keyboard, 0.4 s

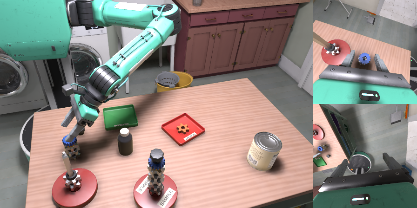R -686 327 510, 0 100 0, -99 0 -17, 110. L -270 607 577, -61 74 -29, -42 0 91, 62. Base. Camera 737, 1 65 76, 100 -2 0

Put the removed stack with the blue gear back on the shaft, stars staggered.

L> a1 f13 w4
